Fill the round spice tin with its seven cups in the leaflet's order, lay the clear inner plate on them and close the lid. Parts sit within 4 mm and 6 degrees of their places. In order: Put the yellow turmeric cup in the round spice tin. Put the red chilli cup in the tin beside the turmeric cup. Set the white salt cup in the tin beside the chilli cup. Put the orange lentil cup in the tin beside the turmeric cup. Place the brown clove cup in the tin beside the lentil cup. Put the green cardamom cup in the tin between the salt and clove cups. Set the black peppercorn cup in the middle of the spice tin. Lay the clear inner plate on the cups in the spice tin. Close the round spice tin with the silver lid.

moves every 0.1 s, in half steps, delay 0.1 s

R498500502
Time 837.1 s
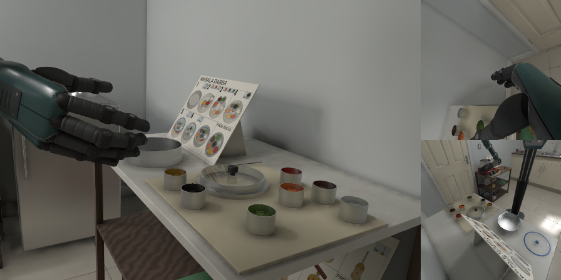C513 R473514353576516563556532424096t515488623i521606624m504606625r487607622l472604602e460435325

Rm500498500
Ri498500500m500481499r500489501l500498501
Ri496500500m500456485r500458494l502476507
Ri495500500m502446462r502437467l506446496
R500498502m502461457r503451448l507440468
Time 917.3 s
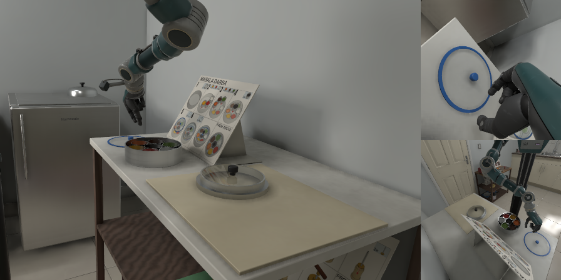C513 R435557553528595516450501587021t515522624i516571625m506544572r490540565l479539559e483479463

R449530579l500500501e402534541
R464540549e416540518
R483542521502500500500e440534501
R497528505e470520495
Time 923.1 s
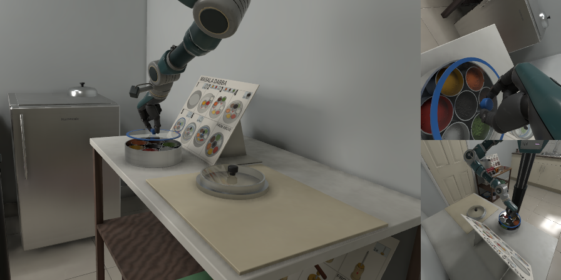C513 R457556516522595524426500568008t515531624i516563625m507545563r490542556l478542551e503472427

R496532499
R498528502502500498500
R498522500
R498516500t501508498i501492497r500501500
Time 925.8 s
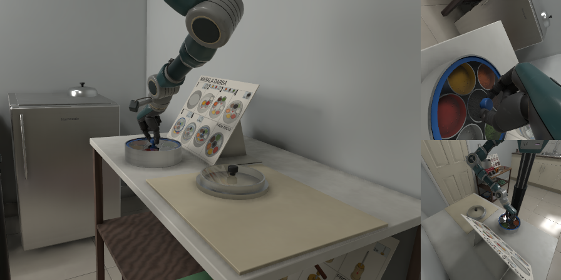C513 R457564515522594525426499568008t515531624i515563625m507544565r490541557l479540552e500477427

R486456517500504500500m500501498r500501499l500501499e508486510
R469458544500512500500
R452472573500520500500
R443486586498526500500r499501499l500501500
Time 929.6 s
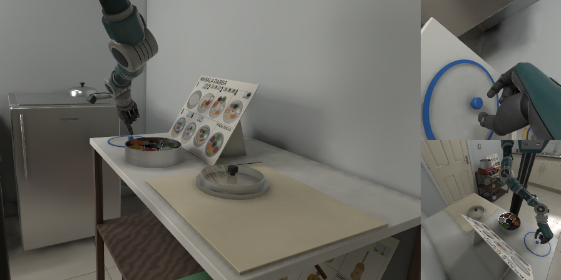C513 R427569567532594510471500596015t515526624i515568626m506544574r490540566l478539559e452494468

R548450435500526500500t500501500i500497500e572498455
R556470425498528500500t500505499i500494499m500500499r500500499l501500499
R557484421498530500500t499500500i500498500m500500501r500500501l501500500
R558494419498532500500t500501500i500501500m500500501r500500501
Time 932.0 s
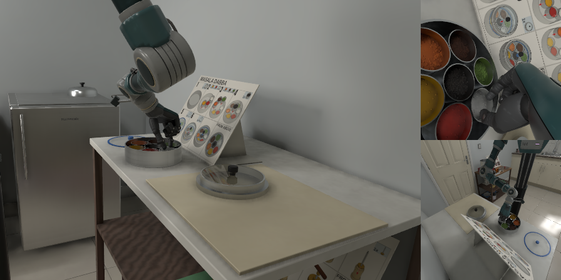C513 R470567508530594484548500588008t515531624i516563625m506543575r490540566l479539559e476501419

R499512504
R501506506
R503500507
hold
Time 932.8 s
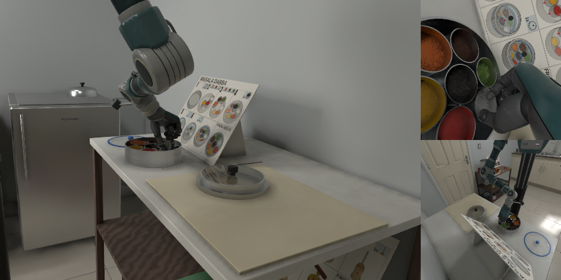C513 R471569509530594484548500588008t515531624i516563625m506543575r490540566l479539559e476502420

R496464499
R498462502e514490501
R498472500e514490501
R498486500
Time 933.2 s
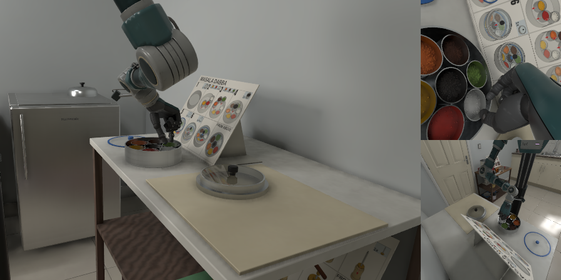C513 R471561509530594484548500588008t515531624i516563625m506543575r490540566l479539559e478500419

hold
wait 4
R496500501
R495500503
R496500501
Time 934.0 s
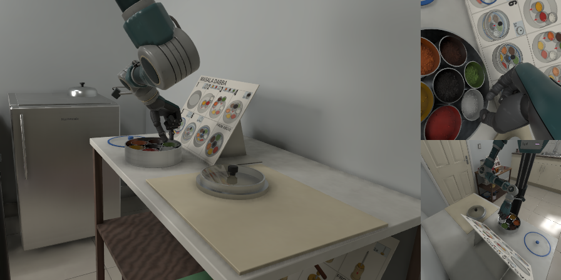C513 R471561508530594484548500588008t515531624i516563625m506543575r490540566l479539559e478500419

hold
hold
R486500517503500505500t500494500i499507500
R471500536506502512500t500489500i499511500
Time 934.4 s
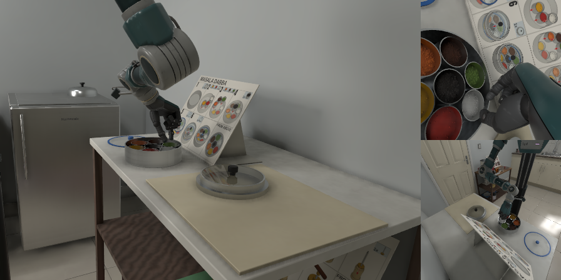C513 R470561509529594484548500588008t515530624i515563625m506543575r490540566l479539559e478500420

R456500558509502516500
R447500570512502519500
R442500575514502522500i500502500e472508551
R441500577513500524500e473506553
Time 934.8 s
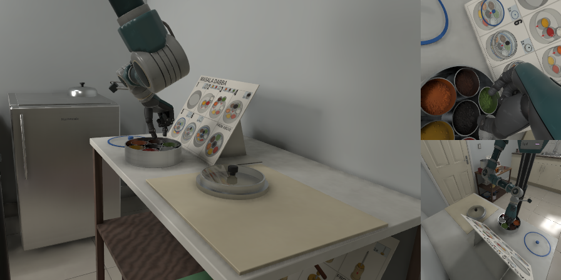C513 R460561522516598491549500587024t515520624i515574625m506543575r490540566l479539559e473502427

R443500579513500524500e468506552
R441502579513502524500e464506551
R441502577514502522500e462502551
R441502577515502522500e460500550
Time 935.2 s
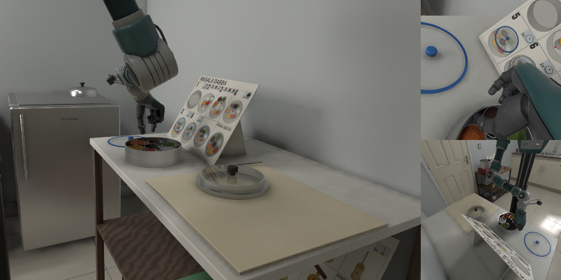C513 R448562540499600500549500587024t515520624i515574625m506543575r490540566l479539559e466504439

R441502579515502524500e459498552
R441504577513502524500e457494554
R444506575514502522500e466486558
R447510568512502519500e481474563
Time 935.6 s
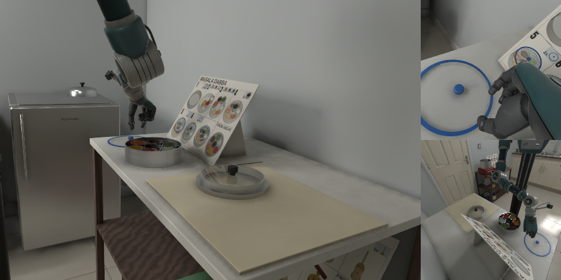C513 R435563557482598510551500586024t515520624i515574625m506543575r490540566l479539559e457503451

R462518551509500514500e492472554
R476520532506500510500e493478537
R489514512e496488519
hold
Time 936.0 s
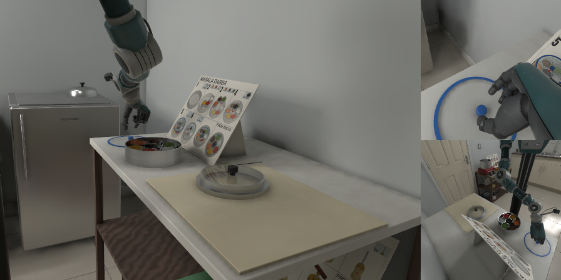C513 R427566568472595516551500586024t515520624i515574625m506543575r490540566l479539559e454498462

R500500498502500500500
hold
hold
hold
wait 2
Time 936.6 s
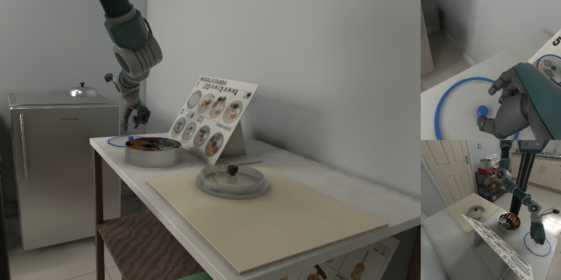C513 R427567568472595517551500586024t515520624i515574625m506543575r490540566l479539559e454498463

R500498498
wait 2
R498500498
hold
R498512500t500505500i500495500
R498534500t500504500m500500499r500500499e490490516
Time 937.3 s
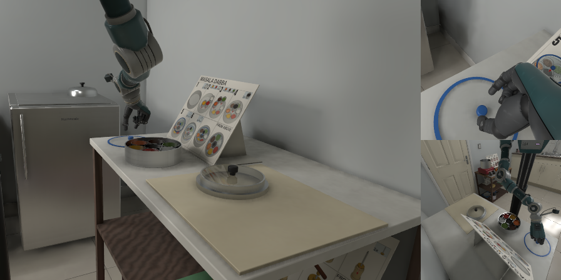C513 R428567568472595516551500586024t515520624i515574625m506543575r490540566l479539559e454498462

R496546499t500501500i500498500e488486524
R498542502t500501500i500498500e488486526
R500530500t501505499i501494499m500500499r500500499l500500499e490492518
R500514500t500504500i500495500m500500501r500500501l500499500e494496509
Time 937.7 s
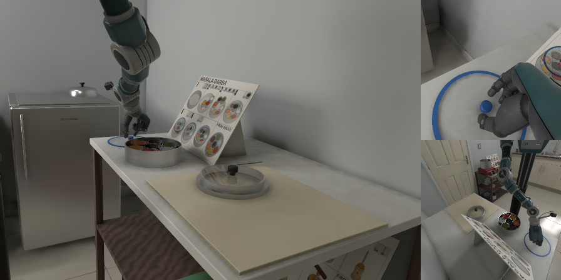C513 R427575568472595516551500586019t515523624i515571625m506543574r490540566l479539559e452496466

Ri500496500r500500501e497498503
Rt500502501i500497501l500500501
Rt500503500i500495500
Rt500504500i500494500
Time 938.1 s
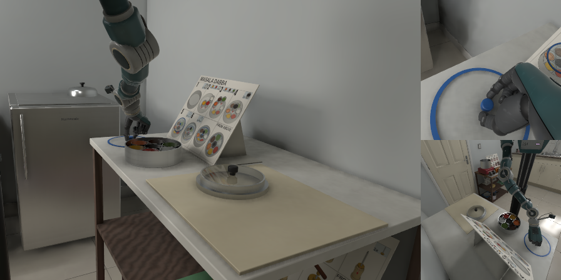C513 R427577568472595517551500586012t515527624i515565626m506543574r490540566l479539560e451495467

Rt500504500i500497500
Rt500503499i501496498m500500499r500500499l500500499
R498500498t500507498i501491497m500500497r500500497l500500498
R498498498t501511497i502487496l501500497
R498492498i502489497m500500497r500500497
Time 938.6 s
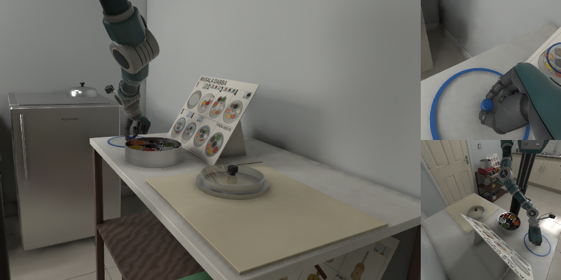C513 R427577568472595516551500586009t515529624i516562625m506543573r490540565l478539559e451495467

R498478498t501512497i502489497m500500497r500500497l501501497
R500458498500502500500m500500497r500500497e532492495
R505440487500506500500m500500497r500500497l500500498e550490487
R513424472500510500500m500500497r500500497l500500498
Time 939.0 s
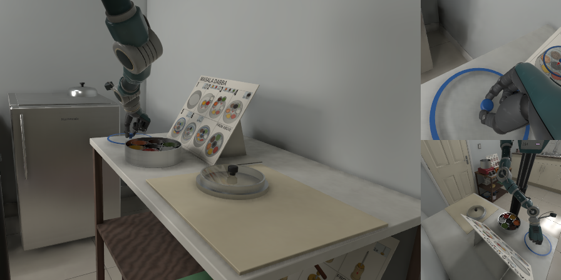C513 R428572568472595517551500586008t515529624i516561626m506544570r490540561l479540555e455495466

R524424456500516500500
R535434438500522500500m500500497r500501497l500501498
R540454423500528500500e546514433
R546472416500532500500m500500497l500501498e538516431
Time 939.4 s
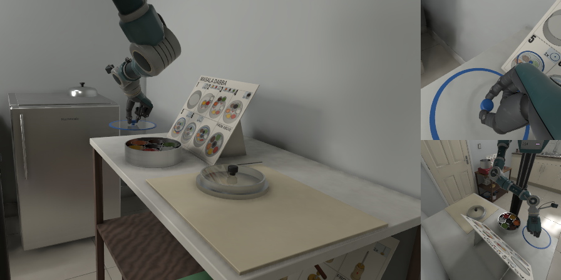C513 R433557559475595520561500579008t515529624i516561626m507544566r490540558l478540553e467496456

R547488412498534500500e527518426
R549496413498536500500m500501498r500501499l500501499e519516426
R548500415500536500500e515514425
R548502415500534500500e513512427
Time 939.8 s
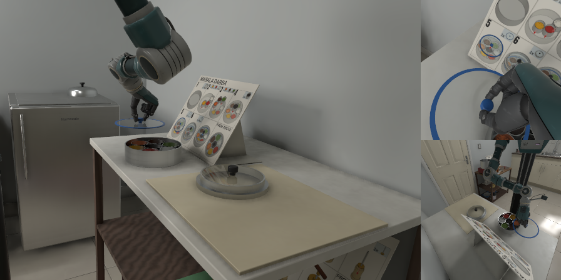C513 R443553541480595526579500561008t515529624i516561626m507544563r490541557l478541551e473499440

R546504414498534500500r499502499e512508429
R545506418498534500500e509504434
R536510430498528500500
R526514450500520500500
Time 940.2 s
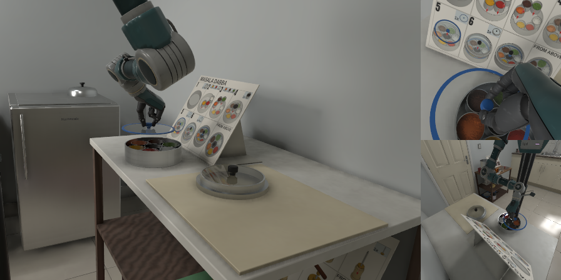C513 R454553523487594530592500540009t515529624i516561626m507545563r490543556l478542551e476501425

R515512471500512500500
R505506489
hold
hold
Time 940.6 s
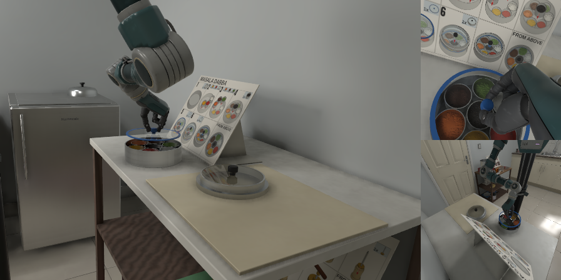C513 R459556515490594531595500530009t515529624i516561626m507545563r490543556l478542551e476501418

hold
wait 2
R496498501
Rt502511497
hold
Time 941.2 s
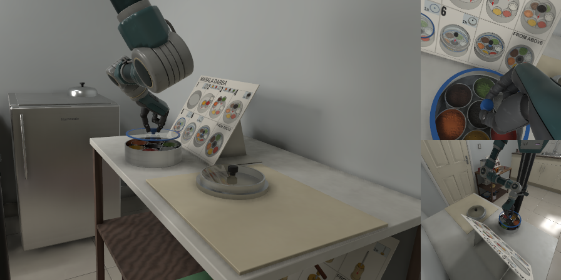C513 R458556515490594531595500530009t515529624i516561626m507545563r490543556l478542551e476502418

hold
R500514500498500498500
R502528502
R502534502498500500500
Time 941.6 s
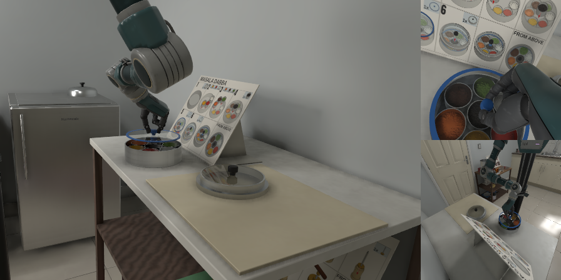C513 R459558515491595530595500530009t516529624i516561626m507545563r490543556l478542551e475502419

R500530500e498502508
R498524500498500500500
R498518500t501509498i501492497
R498512500t500503499i500497499
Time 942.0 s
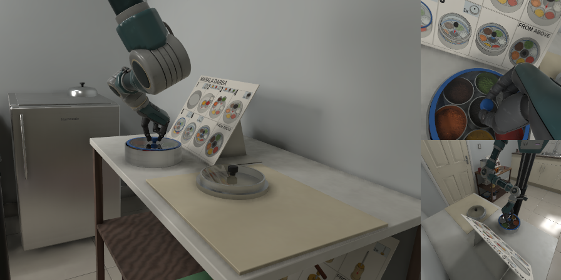C513 R459564516491595529595500530009t516529624i516561626m507545563r490543556l478542551e474503420

R498506500t500499500i500501500
Ri500501500
Rt500498500i500502500
Rt500498500i500502500
Rt500496500i500504500
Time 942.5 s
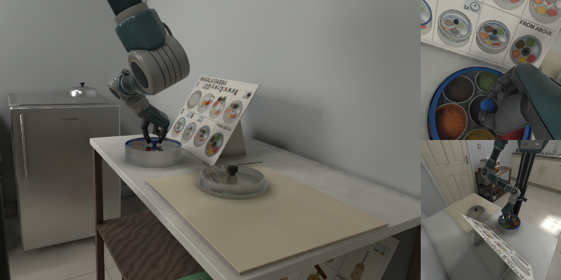C513 R459565516491595529595500530012t516527624i516564626m507545563r490543556l478542551e474503420

Rt500498500i500505500m500500502r500499502l500499501
R496496501m500498507r500498506l501498505
R498488500t500501500m500499509r500499504l500499504
R500470498500502500500i499500500m500499507r501497504l501498504
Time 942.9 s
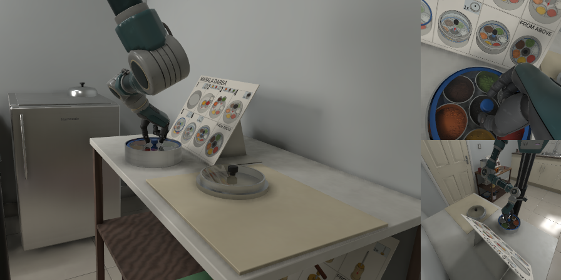C513 R459565516491595529595500530016t516525624i516569626m507543567r490541560l478540554e474503420

R509454490500506500500t499498500i499502500m500500502r501498504l501498503
R529450470500516500500t499492500i499507500m500500502l501499503e522486474
R555458449500526498500i500507500r500500502e526482457
R568472436500530498500t500495500m500500502r499500502l500500501e522482448
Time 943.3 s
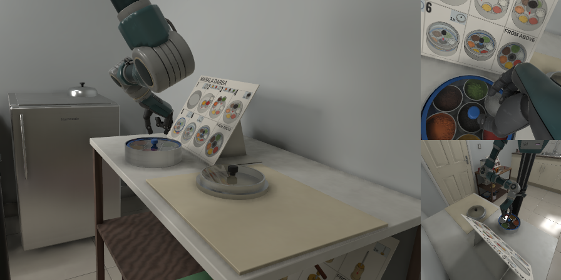C513 R464555511493595530598500522023t515521624i515573626m507543572r491539564l479539558e476501417

R571486432500532500500l500500501e519482443
R571494432502534500500r500501501e516482446
R571498432500536498500r500501501e514480448
R571500430500536498500e512478449
